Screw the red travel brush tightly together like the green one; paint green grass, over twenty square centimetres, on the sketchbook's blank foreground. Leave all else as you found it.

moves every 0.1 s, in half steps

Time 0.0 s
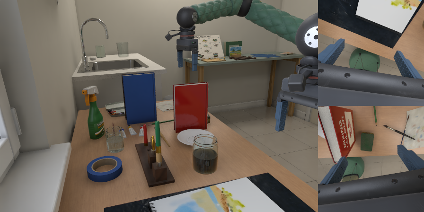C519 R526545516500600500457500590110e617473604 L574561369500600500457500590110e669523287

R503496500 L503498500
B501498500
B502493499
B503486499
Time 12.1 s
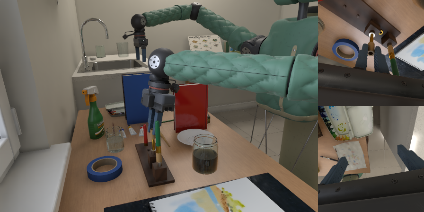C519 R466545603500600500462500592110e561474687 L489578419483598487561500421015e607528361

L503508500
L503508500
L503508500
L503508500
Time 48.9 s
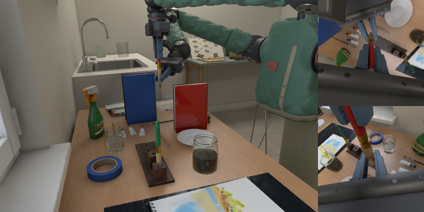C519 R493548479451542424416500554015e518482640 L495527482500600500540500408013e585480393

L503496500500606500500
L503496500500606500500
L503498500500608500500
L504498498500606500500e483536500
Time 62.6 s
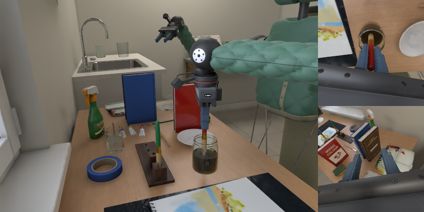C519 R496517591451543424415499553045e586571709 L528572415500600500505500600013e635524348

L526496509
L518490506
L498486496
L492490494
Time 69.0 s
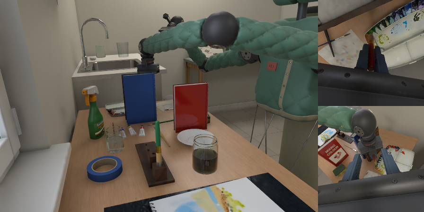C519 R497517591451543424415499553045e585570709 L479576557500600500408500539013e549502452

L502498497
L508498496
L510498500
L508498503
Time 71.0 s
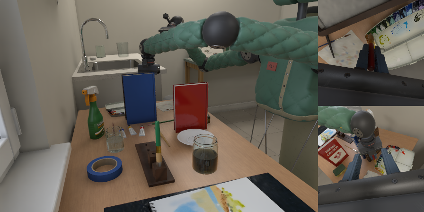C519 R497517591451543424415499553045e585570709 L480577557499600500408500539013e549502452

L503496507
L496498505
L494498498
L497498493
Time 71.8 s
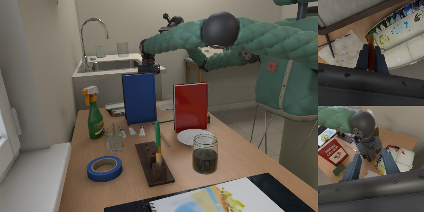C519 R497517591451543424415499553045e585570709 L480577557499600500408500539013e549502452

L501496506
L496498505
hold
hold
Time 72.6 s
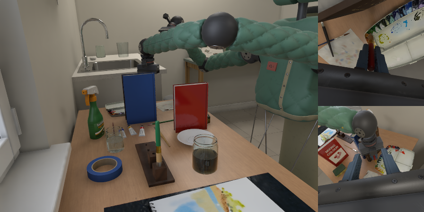C519 R496517591451543424415499553045e585570709 L479577558500600499408500539013e549503453

L508444496
L531432485
L556444474
L578452460
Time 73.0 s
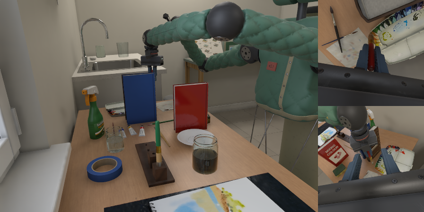C519 R497517591452543424415499553045e585570709 L487565555499600500408499539013e552496448

L596462453
L602468451e528470434
L602470451e531470436
L602470451
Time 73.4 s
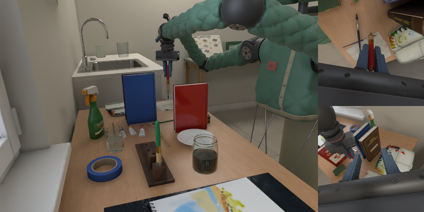C519 R497517591451543424415499553045e585570709 L507558544499600500408499539013e559488432

L603470449
L603468449
L603468446
L598472443e543480437
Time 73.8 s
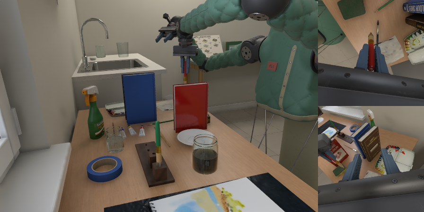C519 R497517591451543424415499553045e585571709 L528553534499600500408499539013e568482416

L594476435e548482434
L588478426e552490424
L580482417e555500421
L572488407e564504415
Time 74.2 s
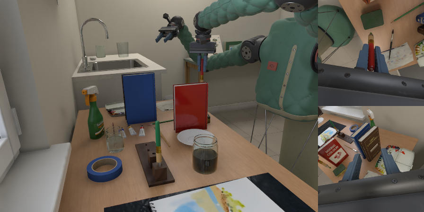C519 R497517591452543424415499553045e585571709 L546549518499600500408499540013e581478400

L566492402e570510413
L558496399e573518412
L553496395e579522411
L549498395e584526415
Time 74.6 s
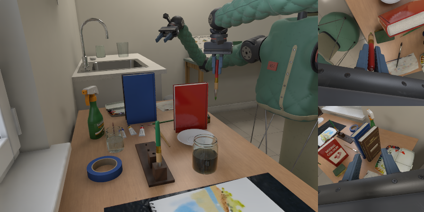C519 R497517591451543424415499553045e586571709 L557548496499600500408499539013e598480380

L549500395e591530415
L549500395e597532420
L547500394e602534423
L540502390e605538430
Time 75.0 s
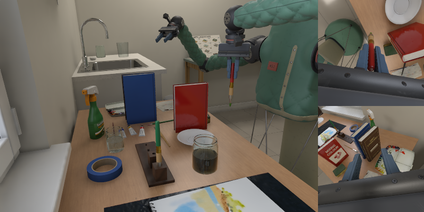C519 R497517591451543424415499553045e586571709 L567549474499600500408499539013e620487363

L529506388e606544436
L519510385e603550443
L509514385e597550451
L496518386e586552459
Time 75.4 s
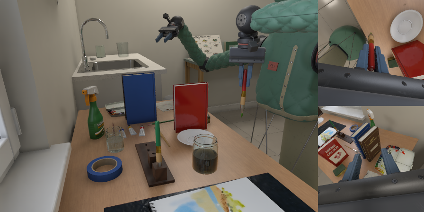C519 R497517591451543424415499553045e586571709 L570552450500600500408499539013e643496350

L488520387500500500500e577548469
L479522389e566542476
L474524390e556538481
L472524391e544536487
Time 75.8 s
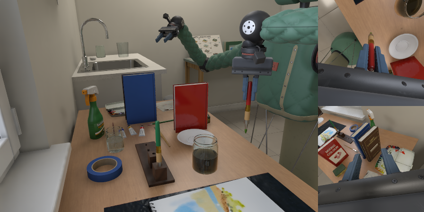C519 R497517591451543424415499553045e586571709 L565557427500600501408500540013e659506344

L472524391e540532489
L472524391e537532490
L471522393e530524492
L475524398
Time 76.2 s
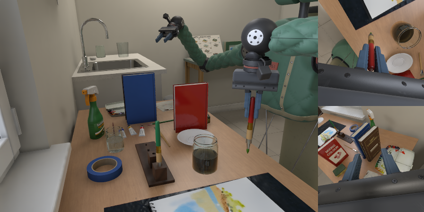C519 R497517591451543424415499553045e586572709 L560562407500600501408499539013e668512342

L478524408
L483532431
L488538462
L495548484
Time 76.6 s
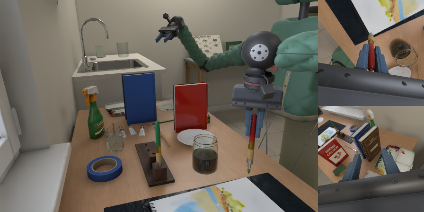C519 R497517591451543424415499553045e586572709 L556570392500600501408500539013e672516341

L501548496
L503532500
hold
hold
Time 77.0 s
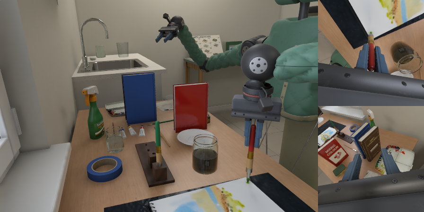C519 R497517591451543424415499553045e586572709 L556576392500600501408500539013e672519341

L502498501
Le492492501
hold
hold
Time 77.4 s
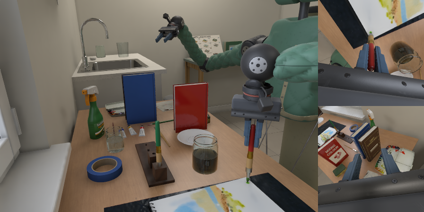C519 R497517591451543424415499553045e586571709 L556576392500600500408499539013e672518341

L499498504
L492498504
L479500492
L466500478
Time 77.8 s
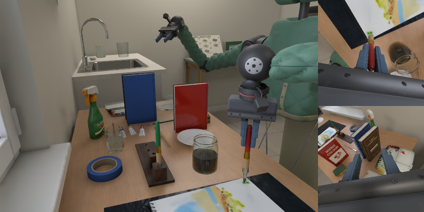C519 R497517591451543424415499553045e586571709 L553576392500600501408500539013e669518341

L462500470
L468500469
L500500480
L533500492
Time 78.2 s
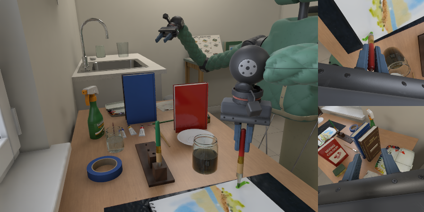C519 R496517591452543424415499553045e586571709 L549576386500600501408499539013e666518341

L554500497
L552500496
L518500486
L479500475
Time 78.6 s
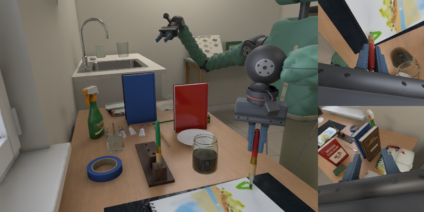C519 R497516591451543424415499553045e586572709 L555576385499600501408499540013e674520341

L458500470
L462500470
L498500479
L536500491
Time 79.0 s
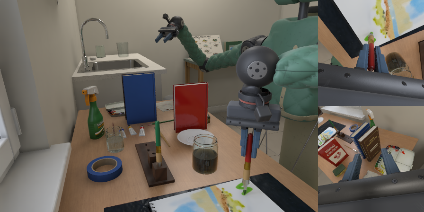C519 R496517591452543424415500553045e586571709 L549576380500600501408500539013e670520341

L556500498
L554498497
L519498487
L483500476
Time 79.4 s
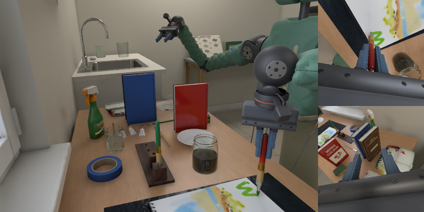C519 R497517591451543424416499553045e586571709 L557576378499600501408499540013e679522341

L462500470
L467500471
L500500480
L533500492
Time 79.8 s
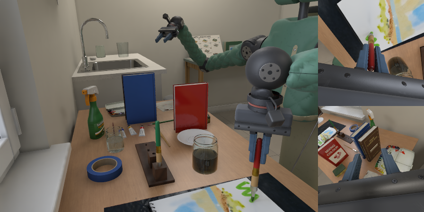C519 R496517591452543424415499553045e586571709 L553576373500600501408499539013e675521341

L554500497
L552500496
L515500486
L479500475
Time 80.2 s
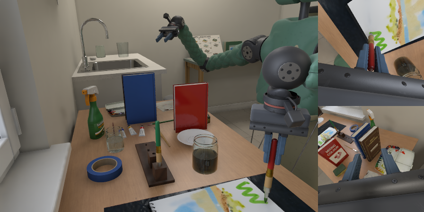C519 R497516591451543424416499553045e586571709 L559576371499600501408499539013e683523340

L456500468
L462500470
L497500480
L536500491
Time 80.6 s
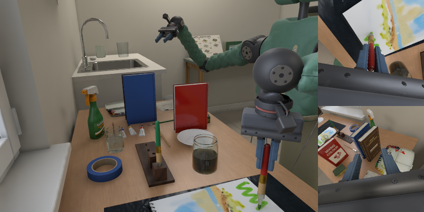C519 R496517591452543424415500553045e586571709 L554576366500600501408500539013e678523340

L558498498
L554498497
L521498488
L482500477
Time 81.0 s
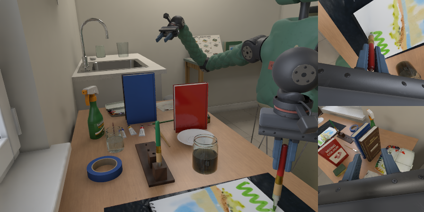C519 R497516591451543424416499553045e586571709 L561576364499600501408499540013e686525341

L462500470
L468500472
L501500481
L533500492
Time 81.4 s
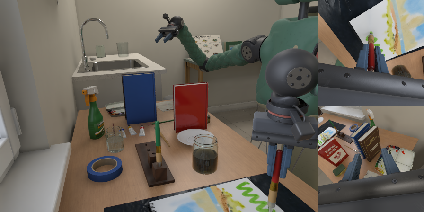C519 R496517591452543424415499553045e586571709 L558576359500600501408499539013e682524340

L551498497
L550500496
L515500486
L479500475
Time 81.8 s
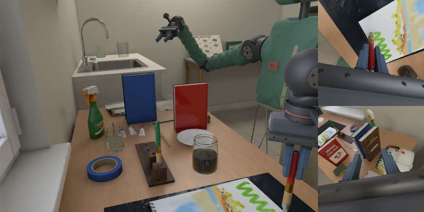C519 R497516591451543424416499553045e586571709 L563576358499600501408499540013e690526341

L458500470
L462500470
L498500482
L533500492
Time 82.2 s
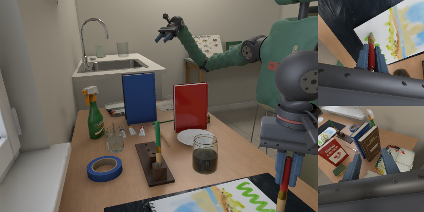C519 R496517591452543424415499553045e586571709 L558576353500600501408500540013e684525340

L535500496
hold
hold
hold
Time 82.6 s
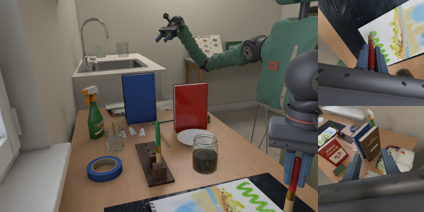C519 R497517591451543424415499553045e586571709 L562576352500600501408500540013e688526341

L502498501
L504496501
L504474501
L503450502
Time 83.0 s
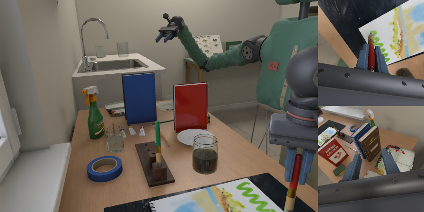C519 R497517590451543424415499553045e586571709 L562573352500600501408499539013e688526341

L505444514
L507454527
L507466552
L501472577
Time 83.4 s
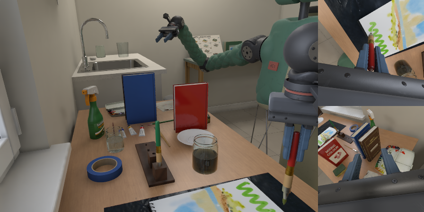C519 R497517591451543424415499553045e586571709 L563565360499600500408499539013e688524341

L489468593e461482499
L476460598e443472501
L465452596
L459450594
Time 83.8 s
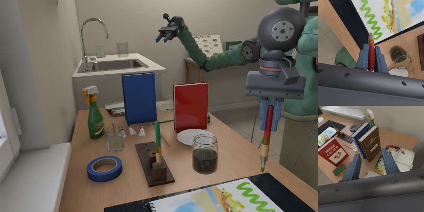C519 R497517591451543424415499553045e586571709 L557557380500600500408499539013e678520341

L453450592
L450456587500500500500e405468513
L444462585e401462517
L436466585500500500500
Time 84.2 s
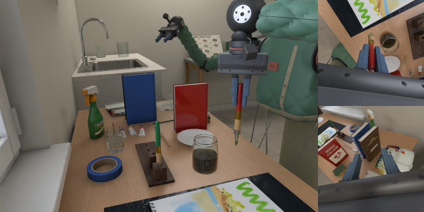C519 R496517591451543424415499553045e586571709 L546548399500600500408500539013e660513343

L431476581
L429484577
L441490561
R504496498 L456492544e434486524
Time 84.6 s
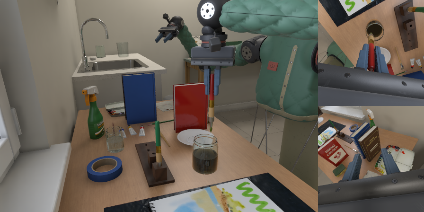C519 R496517591452543424415500553045e586571709 L531546414501600500408501539013e640508348

L476494522
L494496508
hold
hold
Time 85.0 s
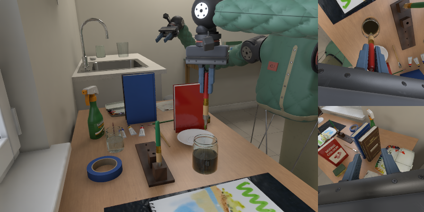C519 R497517591451543424415499553045e586571709 L529545416500600500408500539013e636507350

hold
hold
L504526498
L504556498
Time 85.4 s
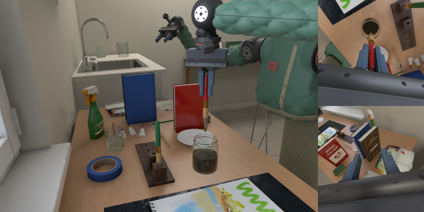C519 R496517591451543424415499553045e586571709 L529549416500600500408500539013e636508350

L504584498
L502598497e492536497
L504594498
L503576500
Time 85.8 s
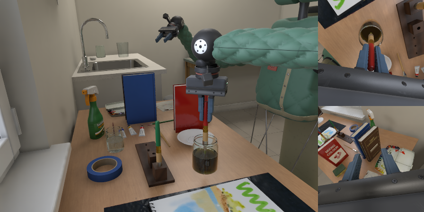C519 R496517591451543424415499553045e586571709 L529568416500600500408500539013e636515348

L493542500
L486516502
L504498508
L526496512
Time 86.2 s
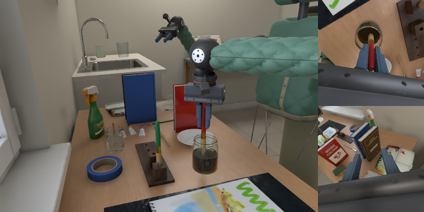C519 R496517591452543424415499553045e586572709 L529573417500600500408500539013e635518348

L526496492
L507496473
L485498484
L475498507
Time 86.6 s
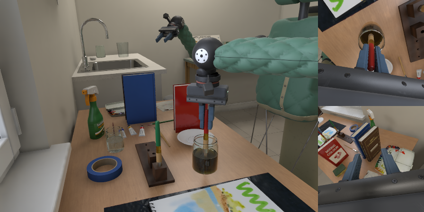C519 R497517591451543424415499553045e586571709 L529572414500600500408500539013e637518348

L496498522
L523496519
L522490501e506494499
L505482486
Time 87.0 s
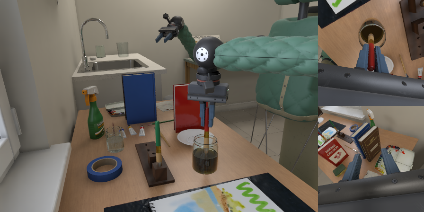C519 R497517591451543424415499553045e586572709 L531571417500600500408500539013e637518348

L495460486
L496438495
L500410500
L502400501e486458512
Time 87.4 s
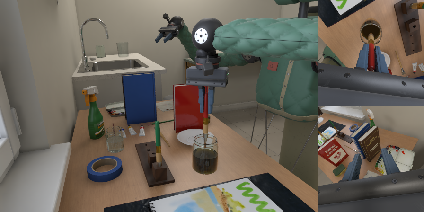C519 R496517591451543424415499553045e586572709 L529557416500600500408500539013e636513348

L493416500
L477444501
L446480500
L416502504
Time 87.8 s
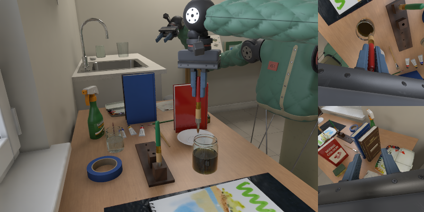C519 R497517591451543424415499553045e586571709 L521548416500600500408500540013e631508351

L397514507
L391516508e406502545
L397518507e408502549
L404518507e412504550
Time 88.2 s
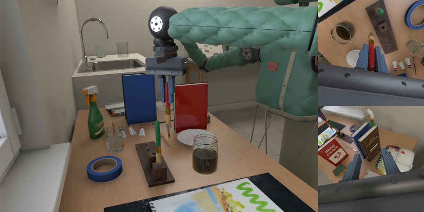C519 R496517591452543424415499553045e586572709 L499552418501600500408501539013e613508360

L425524505
L447532501
L476544500
L492544497
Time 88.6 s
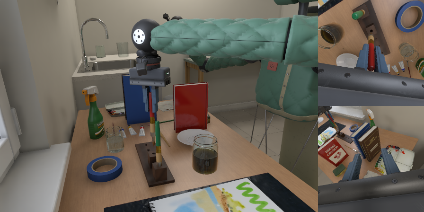C519 R496517591452543424415499553045e586571709 L489560418500600500408500539013e604510365

L501528498
hold
hold
hold
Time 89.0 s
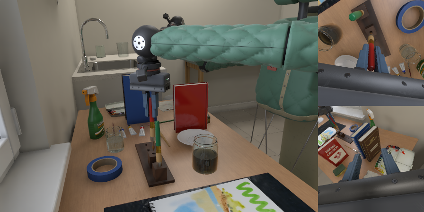C519 R497517591451543424415499553045e586572709 L488563418500600500408500539013e604512365

hold
L503516500
L504532501
L504540501
